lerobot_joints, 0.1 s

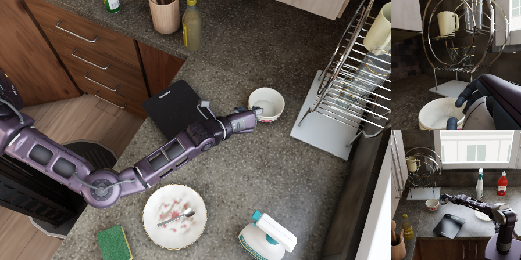R joints 43 62 -34 72 -120 22 -122, 646 -442 86, 68 42 -61, 68 -66 30, 10, tips 14 24 90, 15 55 92, 6 36 62, -8 34 55, -18 32 50. Torso joints 650. Camera 266 -720 865, 25 36 -90, 81 -58 -1
{"j1.pos": 42.6, "j2.pos": 61.8, "j3.pos": -34.3, "j4.pos": 72.1, "j5.pos": -120.3, "j6.pos": 22.1, "j7.pos": -122.0, "grip.pos": 12, "thumb_x.pos": 14.3, "thumb_y.pos": 23.6, "thumb_z.pos": 90.4, "index_x.pos": 14.5, "index_y.pos": 55.4, "index_z.pos": 91.7, "middle_x.pos": 5.5, "middle_y.pos": 36.4, "middle_z.pos": 62.0, "ring_x.pos": -7.9, "ring_y.pos": 33.8, "ring_z.pos": 55.0, "little_x.pos": -18.2, "little_y.pos": 32.4, "little_z.pos": 50.0, "t1.pos": 649.8}

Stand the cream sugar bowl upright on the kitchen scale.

{"j1.pos": 46.8, "j2.pos": 60.0, "j3.pos": -37.9, "j4.pos": 67.9, "j5.pos": -111.2, "j6.pos": 19.4, "j7.pos": -132.9, "grip.pos": 12, "thumb_x.pos": 14.4, "thumb_y.pos": 23.9, "thumb_z.pos": 90.6, "index_x.pos": 14.5, "index_y.pos": 55.4, "index_z.pos": 91.6, "middle_x.pos": 5.5, "middle_y.pos": 36.5, "middle_z.pos": 62.2, "ring_x.pos": -8.0, "ring_y.pos": 33.0, "ring_z.pos": 54.4, "little_x.pos": -18.0, "little_y.pos": 32.8, "little_z.pos": 49.3, "t1.pos": 649.8}
